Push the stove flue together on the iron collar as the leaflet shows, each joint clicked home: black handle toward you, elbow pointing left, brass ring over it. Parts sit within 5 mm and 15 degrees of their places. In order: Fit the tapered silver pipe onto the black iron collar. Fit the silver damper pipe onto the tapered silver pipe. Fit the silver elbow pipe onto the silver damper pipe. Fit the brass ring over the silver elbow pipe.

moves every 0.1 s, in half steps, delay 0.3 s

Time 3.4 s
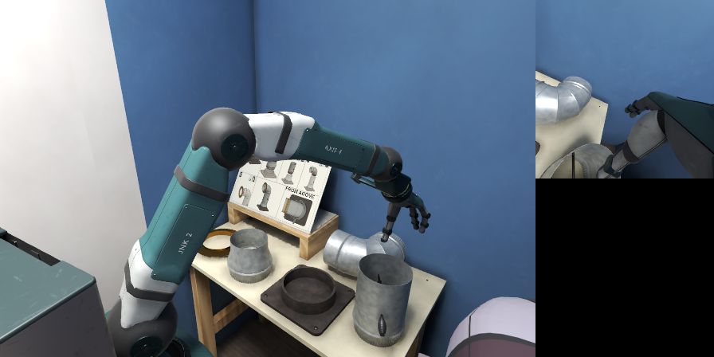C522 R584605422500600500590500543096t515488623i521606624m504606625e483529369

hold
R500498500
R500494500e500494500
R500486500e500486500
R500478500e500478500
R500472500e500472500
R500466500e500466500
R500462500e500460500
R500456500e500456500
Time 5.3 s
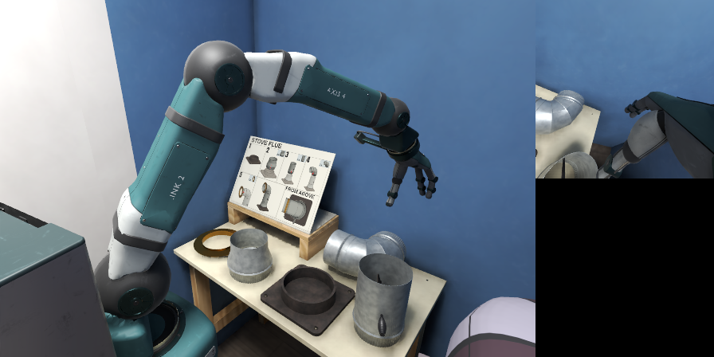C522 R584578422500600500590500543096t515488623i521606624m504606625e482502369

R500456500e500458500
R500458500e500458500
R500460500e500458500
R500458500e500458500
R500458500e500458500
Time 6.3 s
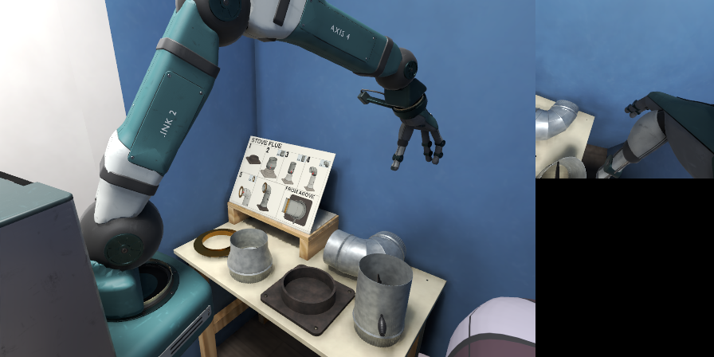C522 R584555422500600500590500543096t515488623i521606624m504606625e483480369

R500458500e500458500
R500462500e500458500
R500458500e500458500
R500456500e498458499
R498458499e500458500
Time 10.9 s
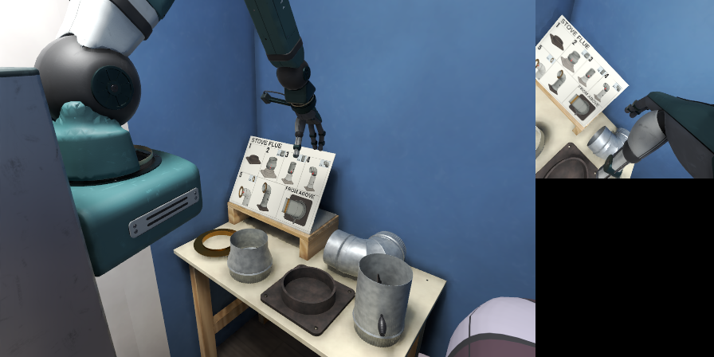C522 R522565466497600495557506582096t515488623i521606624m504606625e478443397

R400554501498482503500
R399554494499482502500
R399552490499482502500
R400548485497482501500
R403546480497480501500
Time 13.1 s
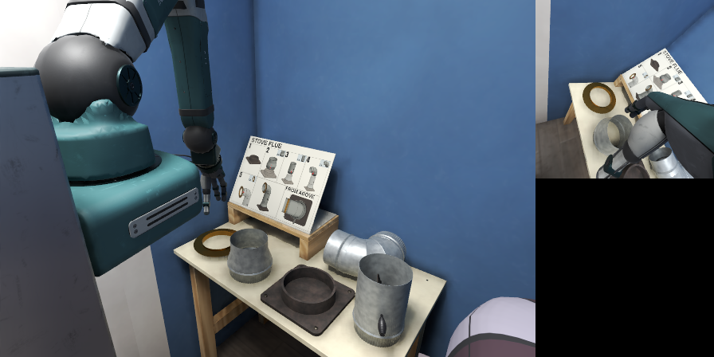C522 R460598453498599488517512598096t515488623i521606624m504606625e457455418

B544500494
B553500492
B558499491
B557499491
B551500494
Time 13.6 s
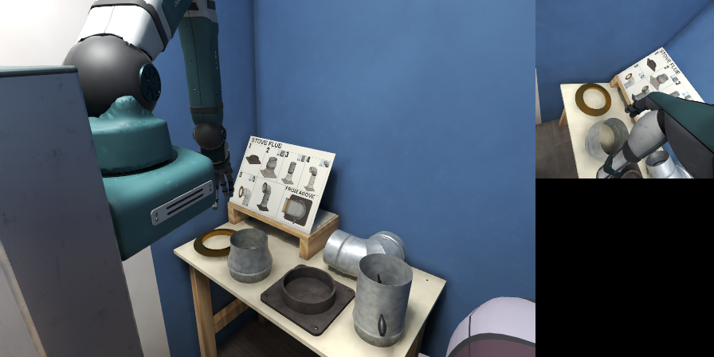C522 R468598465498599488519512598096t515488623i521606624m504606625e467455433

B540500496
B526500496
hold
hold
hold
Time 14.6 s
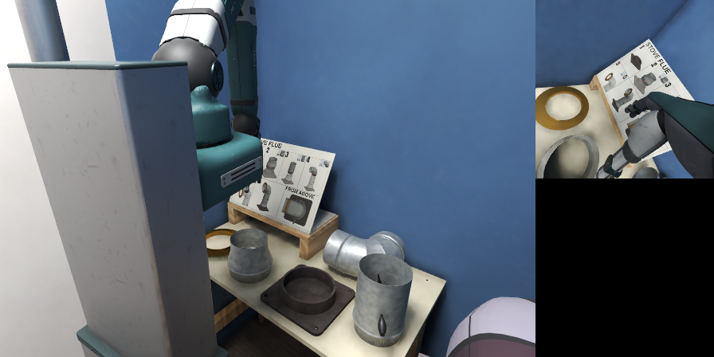C522 R486598488497599488521512597096t515488623i521606624m504606625e482455453

R500572512483494502500t500512500i500489500m500488500
R501576510483496502500t500512500i500489500m500488500
R501570510485496503500t500512500i500489500m500488500
R500562507487496502500t500512500i500489500m500488500
R499556506491496499500t500511500i500488500m500488500
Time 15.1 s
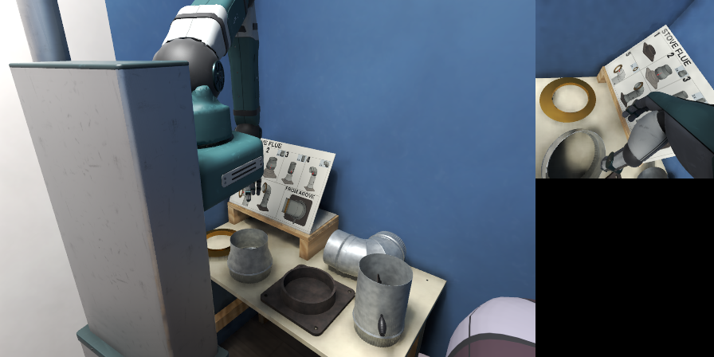C522 R485612490497597476517524595071t515504624i521589626m504590625e483469461

R500550504495498501500t500510500i500488500m500488500
R501542503497498501500t500509500i500494500m500495500
R500534500497498501500t500503500i500496500m500496500
R500528500t500503500m500498500
R500520500t500504499i500495499m500497499
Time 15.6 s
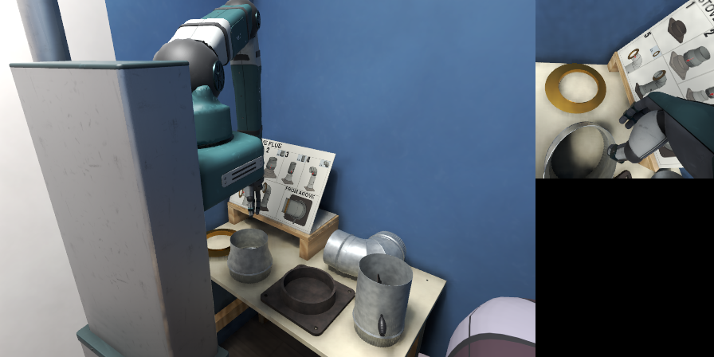C522 R485627491497594466514534593035t515521625i521570626m504571625e484482466

R500516500t500501500i500499500m500499500
Rt500501500i500501500
hold
hold
R501512498t500505500i500494500m500495500
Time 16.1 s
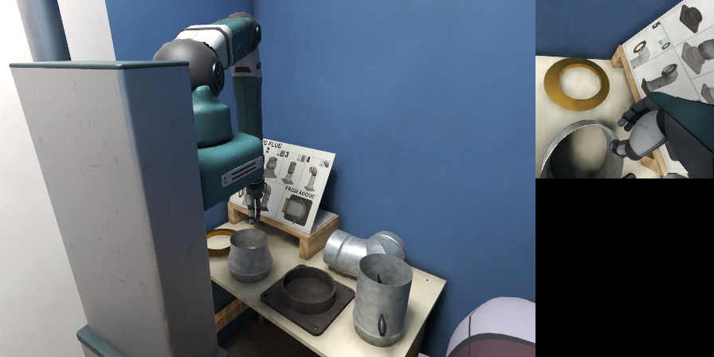C522 R485634491497594465513535593027t515525624i521567625m504568625e484487467

R503526499i500494500
R504538498t500505500i500494500m500495500
R503544499t500504500i500496500m500495500
R501542498t500503499i500497499m500498499
R500536500t501512496i500491497m500495498
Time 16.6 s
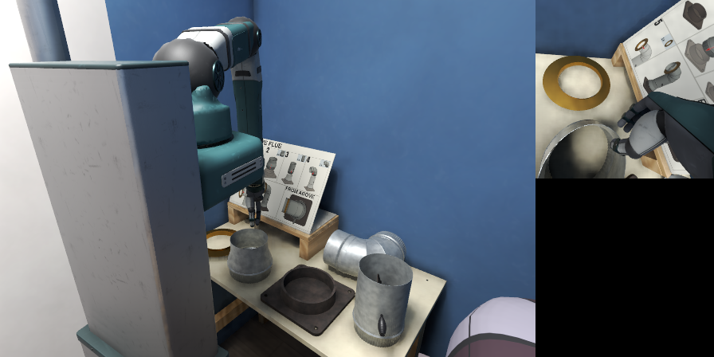C522 R486637491497594465513535593019t515529624i521563626m504564625e484492468

R502526501t500503499i500497499m500499499
R500516500t500507498i500495498m500497499
R500508500t501511497i499492498m500496499
R501502498500500500500t501508497i499495498m500497499
R501500498t501506498i500496499
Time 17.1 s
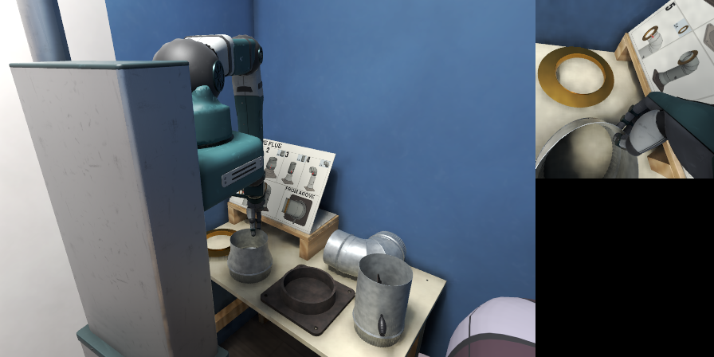C522 R486646491497594465513535593004t516538622i521556624m504559624e485500469

Rt501508497i500494498m500498500
Rt502520491i499486494m500494498
Rt504530484i499479489m500491496
Ri499479489
Rt504530484i500478489m501493497
Rt504531483m501492497
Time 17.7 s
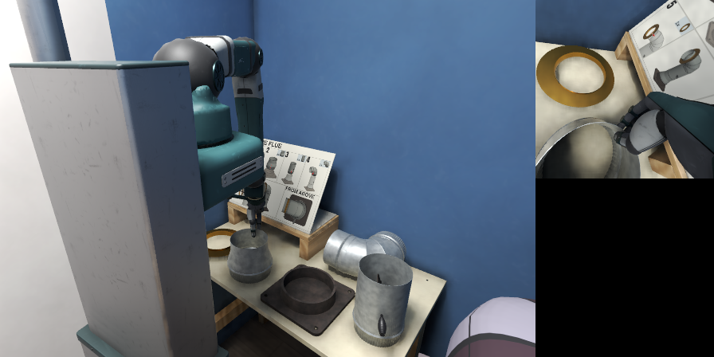C522 R486647491497594465514535593000t516541622i520554624m504553623e485500469

Ri499478489
R498498499
R498484499
R500464500
R505432499500502500500
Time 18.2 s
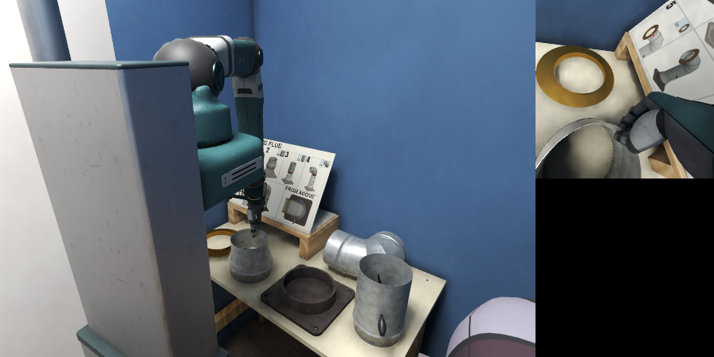C522 R486647491497594466514534593000t516541622i521553624m504553623e485500469

R512408491502504501500
R532406477503510499500
R553420461503516499500
R575448447503524499500
R588472438503528499500
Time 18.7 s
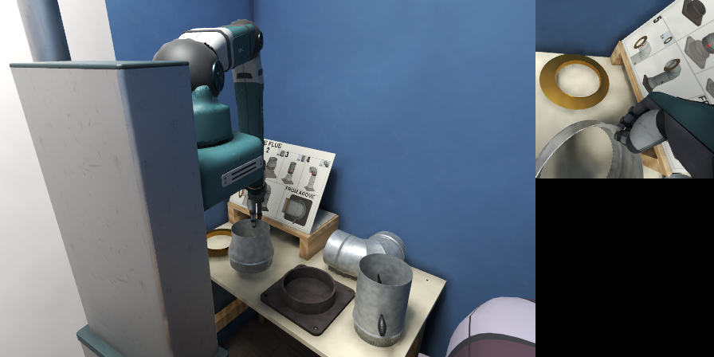C522 R488632490497595468516533593000t516542622i521553624m504553623e487483465

R592490434503530499500
R591496435503530499500
R588498438501528498500
R583498442501526498500m501491495
R576498445502526497500
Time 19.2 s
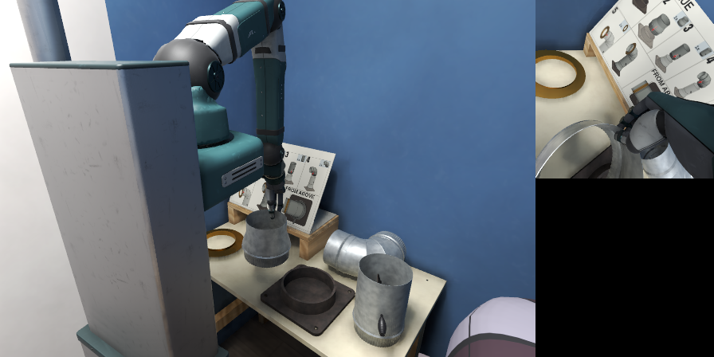C522 R505622477491596472535529589000t516542622i521553624m504553623e500475458

R571498447502524497500
R563498451501522498500
R558498457501520498500
R553500461501518498500
R546506465501514498500
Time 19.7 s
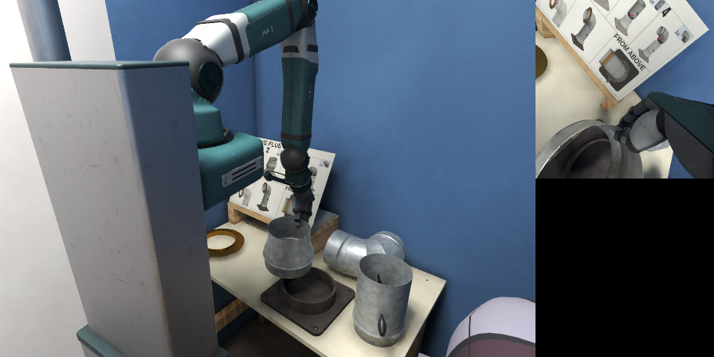C522 R526622461487597479558525577000t516541622i521553624m505553623e519475446

R537514473500510500500
R527520481500508500500
R517524487
R510522492500502500500
R503518495
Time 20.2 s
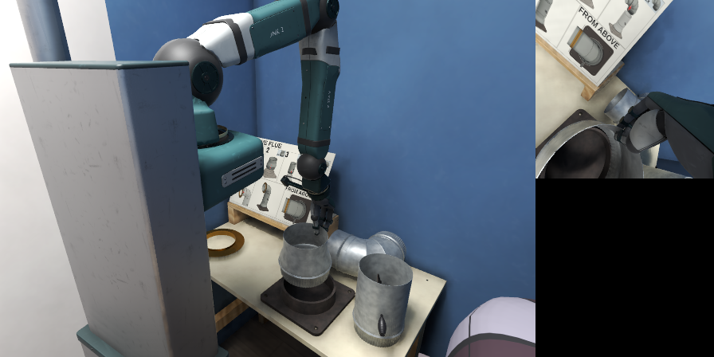C522 R538624453485597482569524569000t516541622i521553624m505553623e528479439

R501510498
R500504500
hold
hold
R501502498
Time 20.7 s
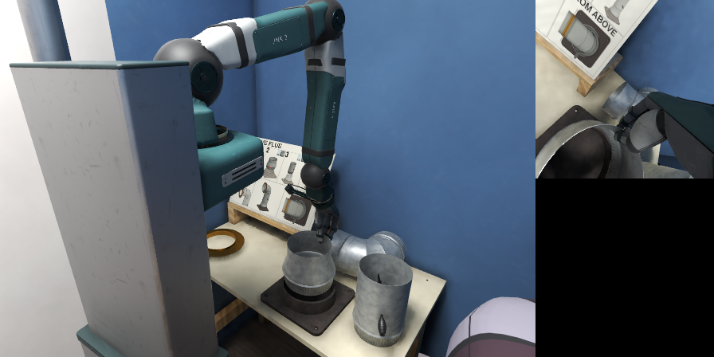C522 R539629452485597482570523567000t516541622i521553624m505553623e529483439

R501504498
R501506498
R502506501499500502500
R502504501
R501504498
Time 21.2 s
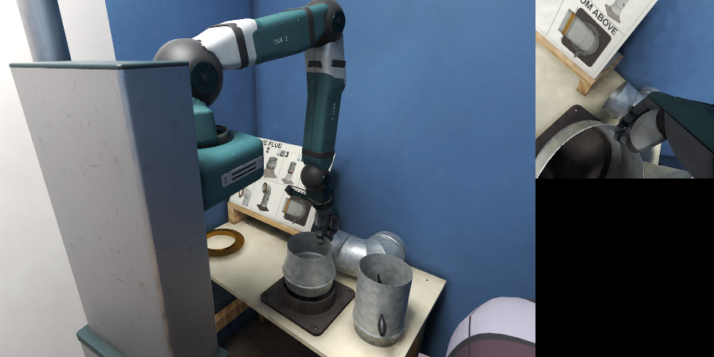C522 R539630452485597482570523567000t516541622i521553624m505553623e530484439

R501508498
R500510500
R499506497
R499502495500502500500
R497500489
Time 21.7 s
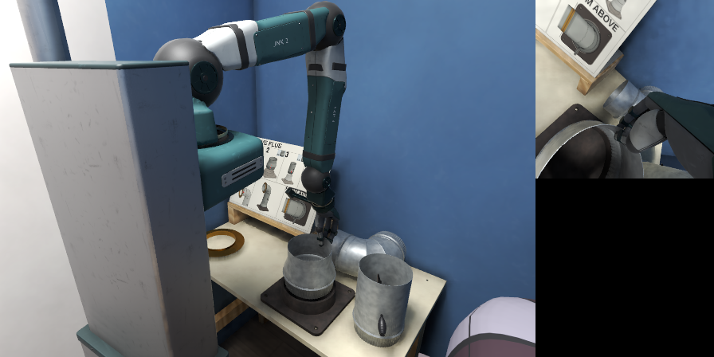C522 R540632452485597482570524567000t516541622i521553624m505553623e530486440

R496500486499502502500
R497502489499502502500t503530483m499490494
R499502495
R498506499
R500508500
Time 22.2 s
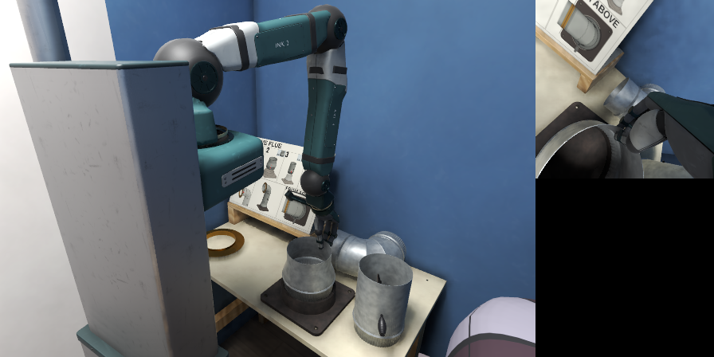C522 R539633450485597482571524566000t516541622i521553624m505553623e531487439

R501508503m502492495
R502506504
hold
hold
R500498500
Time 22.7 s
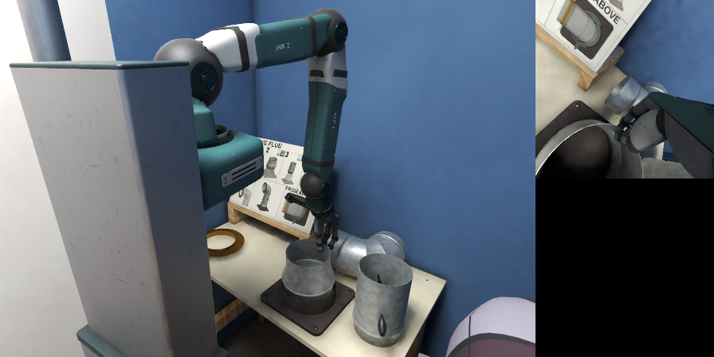C522 R539635450484597482571523566000t516541622i521553624m504553623e531489439

hold
hold
R502508504499498502500
R503516506496498502500
R503520506
R502518504498500503500
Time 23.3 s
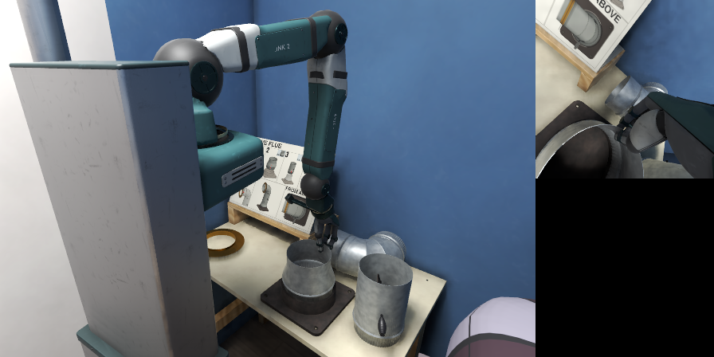C522 R539636450484597482571524566000t516541622i521553624m504553623e531490440

R502518504498500503500
R501516503498500503500
R501512503
R497508501
R497506498
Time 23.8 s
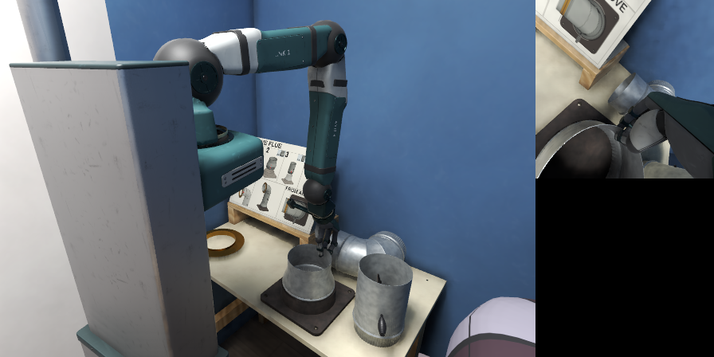C522 R540641452482596480570527566000t516542622i521553624m504553623e532495440

R493508496
R491510495
R491510492
R489510491
hold
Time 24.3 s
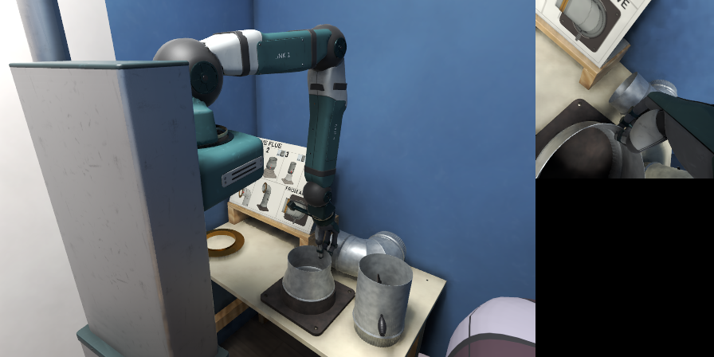C522 R540643452483596480570526566000t516542622i521553624m504553622e532496441

hold
R493504496
R498500499
R501496503497498501500
R502492504
hold
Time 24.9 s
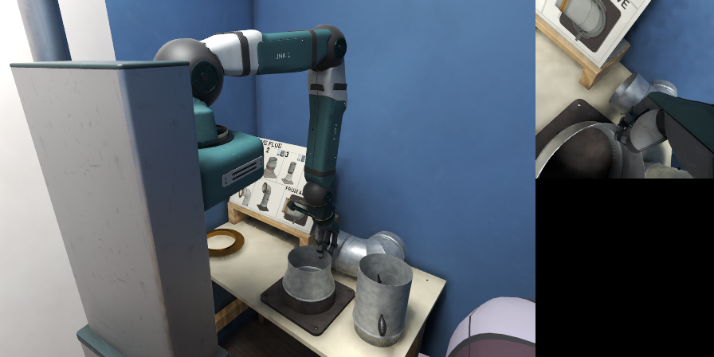C522 R540643452482596480570527566000t516542622i521553624m504553622e532496441

R502492504500500500500
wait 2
R502496504t501516493i499488494m500496498
R502498504t500501500i500499500m500500501
R501498503t500498500i500502500m500503500
Rt500497499i500505500m500505500
R500500500t500490500i500512500m500512501
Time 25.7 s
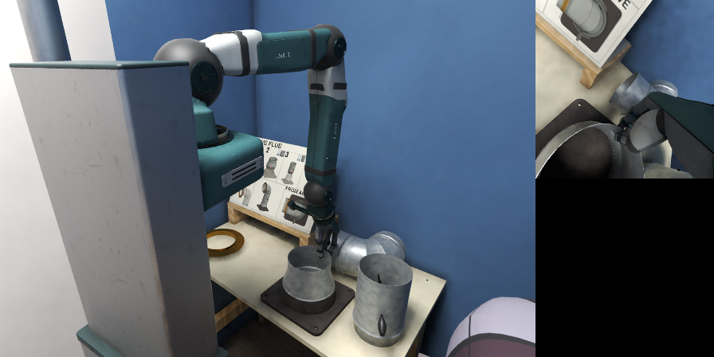C522 R540642452482596479569527567000t516540623i520553624m504553623e531496441

Rt500486501i500512501m500511502
Rm500508502
Rt500495501i500504501m500504501
hold
hold
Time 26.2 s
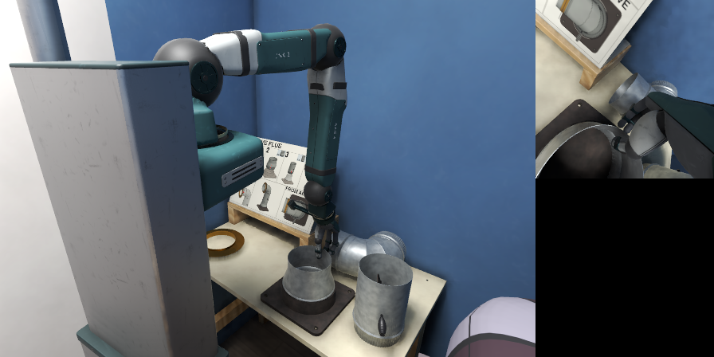C522 R540642453482596479569527567022t515528623i521565625m504565624e531496441

R500484500m500501500
R500462500500498500500
R500434500499496497500
R501412498499494497500
R512400491497492498500
R528404480493492496500
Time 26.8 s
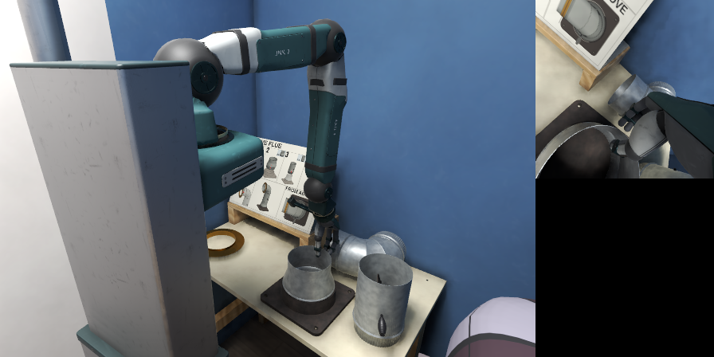C522 R540637453483596479569527567027t515526624i521568625m504568625e530488440

R552426463492490493500
R571452451491490492500
R576476445488490493500
R576492445490490494500
R573500448491490492500
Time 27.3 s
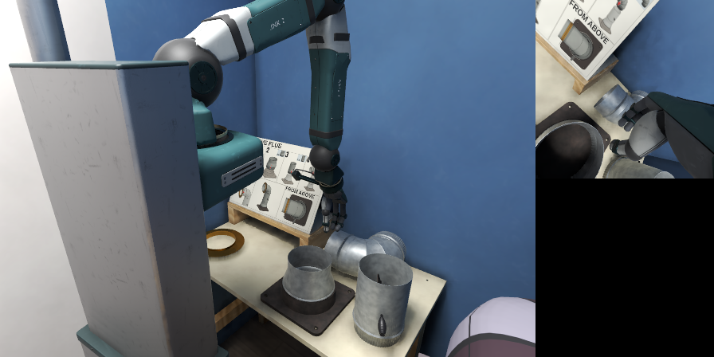C522 R548614447490596474565526572027t515526624i521568625m504568625e530468429

R565500452491490492500
R558502457492492493500
R551506460493494496500
R543510467495496497500
R537512473495496497500
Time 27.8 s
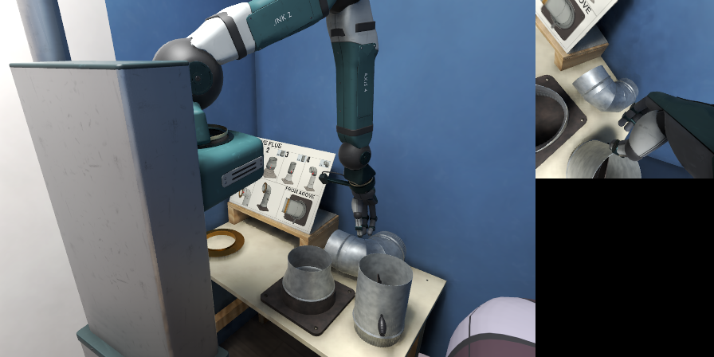C522 R567612434498594465560529575027t515526624i521568625m504568625e536468419

R529512478
R522510483497498498500
R514508488
R510506492
hold
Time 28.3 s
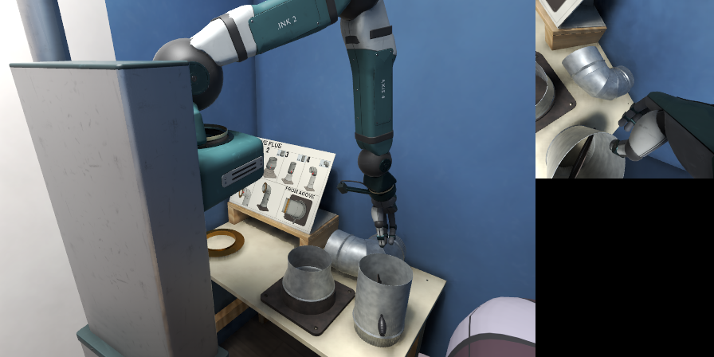C522 R576615427501592461558531575027t515526624i521568625m504568625e540472415

hold
hold
R501512498t500504500i500495500m500496500
R501524498
R501536498i500495500m500496500
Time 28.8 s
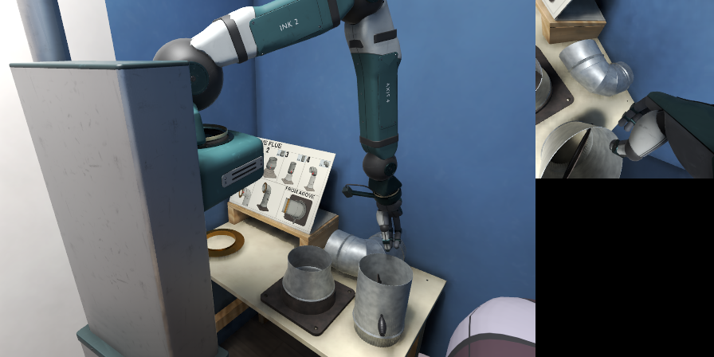C522 R579616425502592460558531575027t515526624i521568625m504568625e541473413

R503544499500502500500t500503500i500496500m500496500
R500542500t499503500m500496500
R500534500
R499524502t500501500i500498499m499500500
R500516500t501508498i500493498m500498499
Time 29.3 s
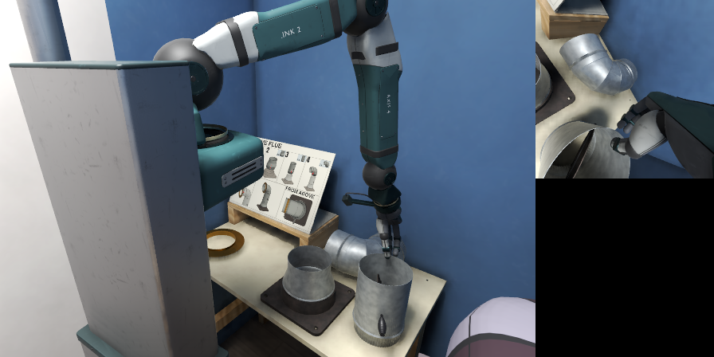C522 R579624425501592460558531575017t516530624i521561626m504563625e544482414

R500508500t500502500i500498500m500499500
Rt501507498i500496499m500497499
Rt500496501i500504501m500501501
Rt500501501i500497501m500497501
Ri500498501m500497501
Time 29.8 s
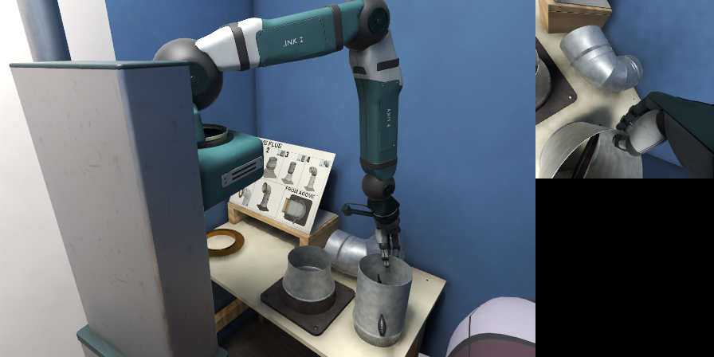C522 R579629425502592461558531575007t516536623i521556624m504560624e545485414

Rt499503501i500495500m500495500
Rt499504501m500494500
Rt500505500i500499500m500495500
Rt500506500m500500499
R498500499t502515494i499489496m500495497
R498500499500500500500t504529486i498479490m501489494
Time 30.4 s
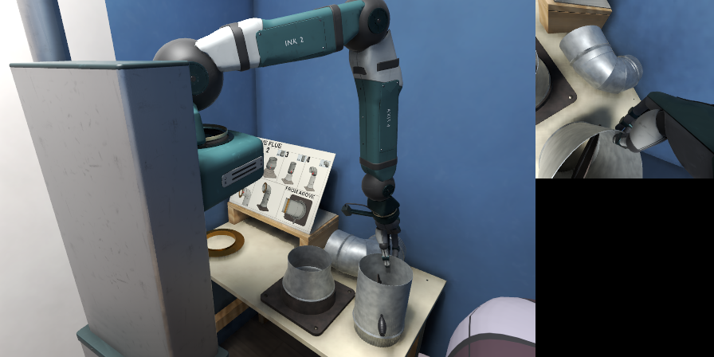C522 R579629425502592461558531575002t515538625i521554626m504555626e545485415

R501500498500502500500t506538477i498471484m501484491
R509500493501512505500t505536479m501485492
R515500490506524510500i496473485
R519498488506530513500
R518498485506532513500m496485492
